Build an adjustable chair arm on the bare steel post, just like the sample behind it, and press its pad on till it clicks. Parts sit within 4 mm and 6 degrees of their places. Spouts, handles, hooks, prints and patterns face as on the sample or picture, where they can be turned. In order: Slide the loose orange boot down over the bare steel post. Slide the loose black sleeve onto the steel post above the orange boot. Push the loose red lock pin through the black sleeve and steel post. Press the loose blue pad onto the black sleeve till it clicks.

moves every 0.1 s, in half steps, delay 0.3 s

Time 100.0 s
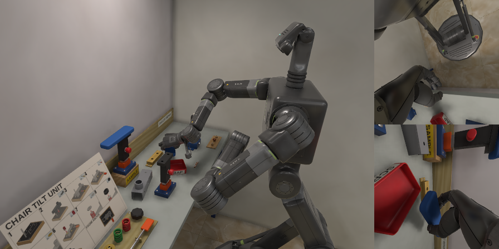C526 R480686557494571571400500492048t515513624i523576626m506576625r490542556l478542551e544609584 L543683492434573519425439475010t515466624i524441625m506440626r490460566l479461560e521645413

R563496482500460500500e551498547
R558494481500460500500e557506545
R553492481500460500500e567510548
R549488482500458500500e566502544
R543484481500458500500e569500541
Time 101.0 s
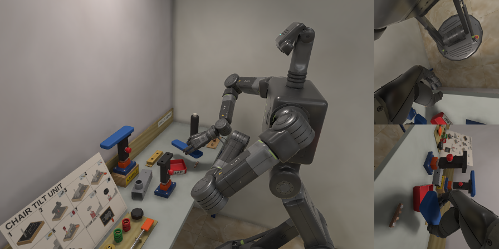C526 R509683547448571548432500427048t515513624i523576626m506576625r490542556l478542551e571608606 L543683492434573519425439475010t515466624i524441625m506440626r490460566l479461560e521645413

R507464475500458500500
R501462474500458500500
R496460474499460498500
R489456474499460498500
R482452471500460500500
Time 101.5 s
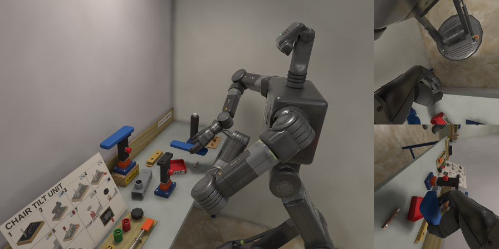C526 R512678542435570529458500409048t515513624i523576626m506576625r490542556l478542551e581601612 L543683492434573519425439475010t515466624i524441625m506440626r490460566l479461560e521645413

R476450470500458500500
R473448470500458500500
R471446469500458500500
R469448468500460500500
R467452467502460499500
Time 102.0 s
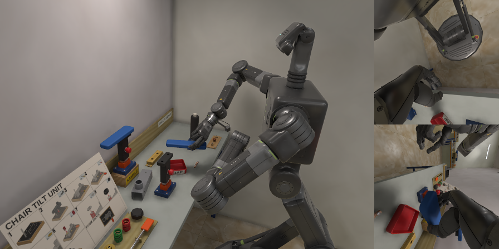C526 R510667535429570505493500400048t515513624i523576626m506576625r490542556l478542551e578588611 L543683492434572519425439475010t515466624i524441625m506440626r490460566l479461560e521645413

R468454466500460497500e458460469
R467456465500460500500e457472467
R467460465500460500500e457482467
R465462461498458501500e450498465
R465468459500458500500e450506465
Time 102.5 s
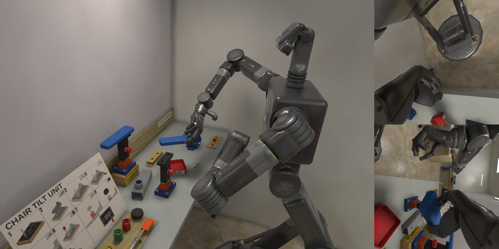C526 R502654525433571478531500405048t515513624i523576626m506576625r490542556l478542551e568573604 L543683492434573519425439475010t515466624i524441625m506440626r490460566l479461560e521645413

R466474456500460500500
R465480454500460500500
R463486452500460500500
R463494448500460500500
R463504445500460500500
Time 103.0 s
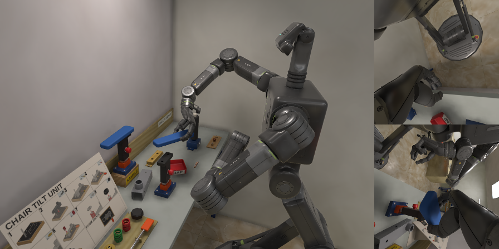C526 R494646516443571458560499420048t515513624i523576626m506576625r490542556l478542551e555572595 L543683492434573519425439475010t515466624i524441625m506440626r490460566l479461560e521645413

R462514444500460500500
R464522447498462501500
R468528452498466501500
R478534466500476500500e465556434 Le501500502
R488534479501486502500e480548458
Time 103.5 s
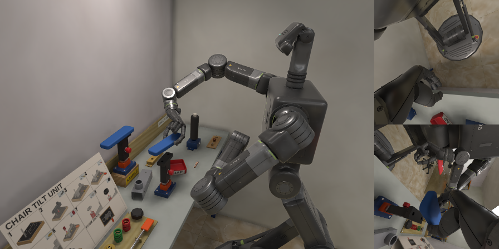C526 R484645502464571439585499448048t515513624i523576626m506576625r490542556l478542551e539578577 L543683492434573519425439475010t515466624i524441625m506440626r490460566l479461560e521645413

R495524494t503532492i499483496r500501499
hold
hold
R503498500
hold
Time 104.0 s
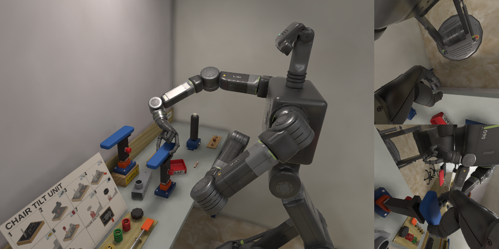C526 R479653494476571433594499465048t515513624i523576625m506576625r490542556l478542551e531590563 L543683492434573520425439475010t515466624i524441625m506440626r490460566l479461560e521645413

R503500500
R503504500
R504506502
R504508502500498500500
R502508503
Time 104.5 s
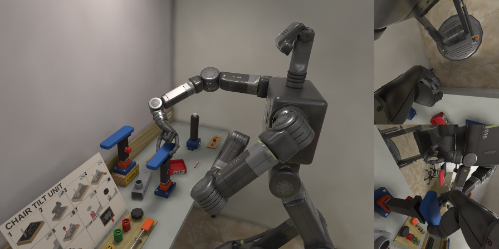C526 R479654494476571434594499465048t515513624i524576625m506576625r490543556l478542551e531590563 L543683492434573519425439475010t515466624i524441625m506440626r490460566l479461560e522645413

R503510500
R502510499
R502510499
R503508500
R503508500
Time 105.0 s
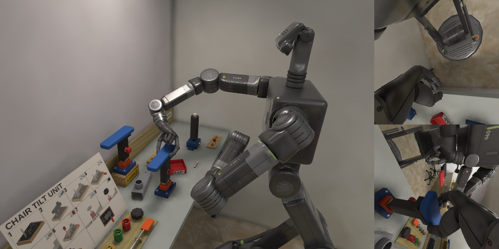C526 R479657495476571433594499466048t515513624i524576625m506576625r490543556l478542551e530592562 L543683492434573519425439475010t515466624i524441625m506440626r490460566l479461560e522645413

R503508500
R502510499
R503510500
R503512500
R501516502
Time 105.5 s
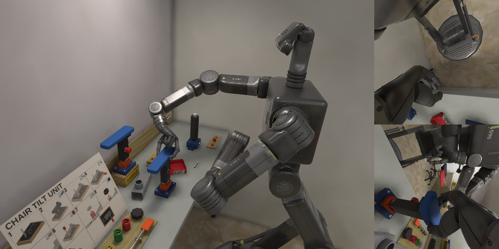C526 R479659495476571433594499466048t515513624i524576625m506576625r490543556l478542551e530594562 L543683492434573519425439475010t515466624i524441625m506440626r490460566l479461560e522645413

R500518500
R502520499
R502524499502500499500
R500528500
R500532500
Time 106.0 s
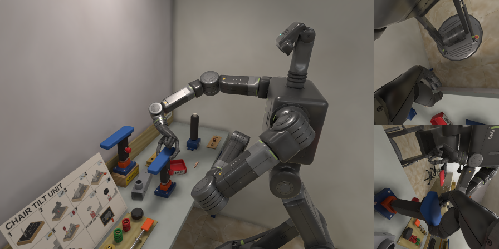C526 R479660495476570433594499465048t513513624i523576625m506576625r490543556l478542551e530595562 L543683492434572519425439475010t515466624i524441625m506440626r490460566l479461560e522645413

R500532497
hold
R500518497i499488498
Rt509533493i499492499m500482495
hold
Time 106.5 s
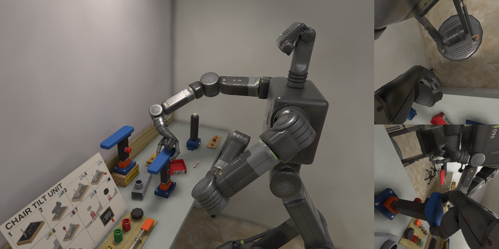C526 R479663495476570433594499465045t509513623i524570624m505576625r490543556l478542551e530597561 L544683492434572519425439475010t515466624i524441625m506440626r490460566l479461560e522645413

hold
R503506498
R503498498
R503492498
R503486498
R503486498
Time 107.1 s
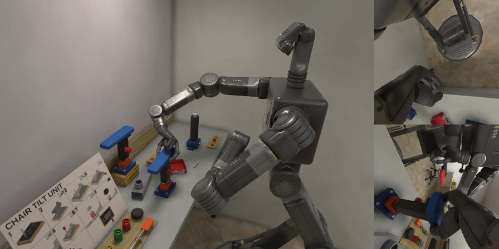C526 R479663495476570433594499465045t509513623i524570625m505576625r490543556l478542551e530597561 L543683492434572519425439475010t515466624i524441625m506440626r490460566l479461560e521645413

hold
hold
R503494500t503518498i498494499m500490498 Lt500506500i500494500m500495499
R502498499t500502500i500499500m500499500 Lt500511500i500488500m500489499
Rt500499500i500501500m500501500 Lt500516500i500484500m500485500
R502494503t500499500i500501500m500501500 Lt500517500i500483500m500483500
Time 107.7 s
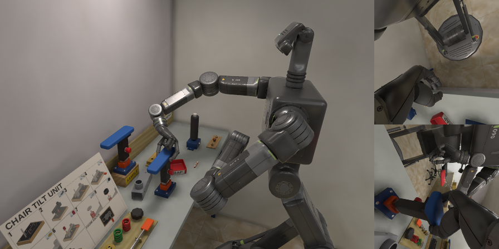C526 R479662495476571433594500465046t511513624i525571625m506576625r490543556l478542551e530596562 L543683492434573519425439475010t515466624i524441625m506440626r490460566l479461560e521645413

R507478513t500499500i499502500m500502500 Lt500518500i500483500m500483500
R513456528t500498500i499502500m500502500 Lt500518500i500483500m500483500
R522432544t502494500i499510499m500507500r500499502l500499502e521442549 Lt500518500i500483500m500483500
R533422553t503490500i499516499m500512500r500498506l500499503 Li500488500m500488500
R556428551t503487500i499520499m500516500r500499504 Lt500507500
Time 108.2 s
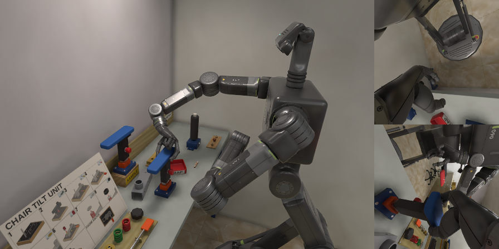C526 R479661495476570433594499466051t511511624i525574626m506578625r490543556l478542551e530595562 L543683492434573520425439475048t515484624i524421625m506421625r490460566l479461560e522645413

R576448544t502487500i499517500m500517500r500497504l501499505 Lt500502500
R583460536t501488499i500513499m500515500r500499505
R577468531t501492499l501499504
R561476523r500501503l500500502
R543484516l500500501
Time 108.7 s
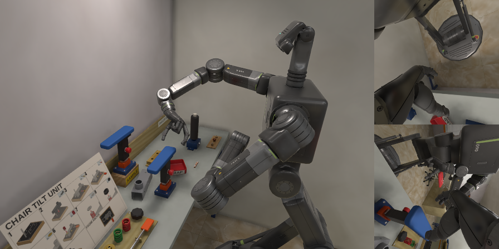C526 R490645506476571433594499465088t514495624i524599625m506597626r490541561l478540555e539581579 L543683492434573519425439475090t515506624i524401625m506401625r490460566l479461560e522644413

R525492507
hold
hold
hold
hold
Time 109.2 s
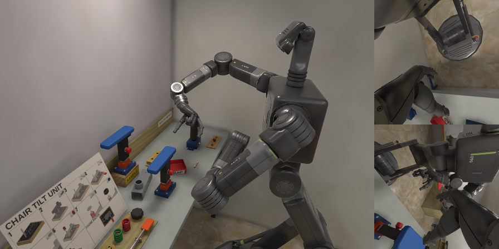C526 R503640512476571433594499465096t515487623i524605624m506606626r490540565l479540559e549575590 L543683492434573519425439475090t515506624i524401625m506401625r490460566l479461560e522644413

hold
hold
hold
hold
hold
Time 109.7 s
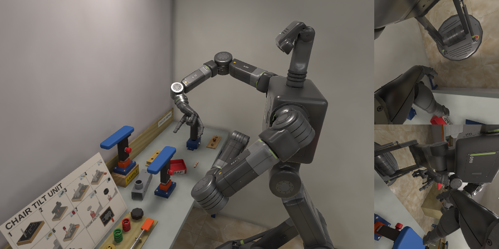C526 R503640512476571433594499465096t515487623i524605624m506606626r490540565l479540559e549575590 L543683492434573519425439475090t515506624i524401625m506401625r490460566l479461560e522644413

hold
hold
hold
hold
hold
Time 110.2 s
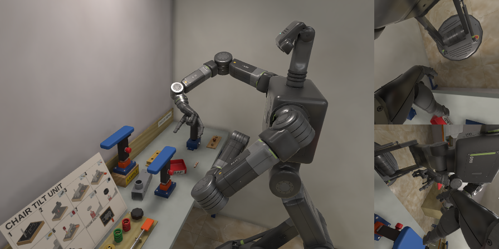C526 R503640512476571433594499465096t515487623i524605624m506606626r490540565l479540559e549575590 L543683492434573519425439475090t515506624i524401625m506401625r490460566l479461560e522644413

done
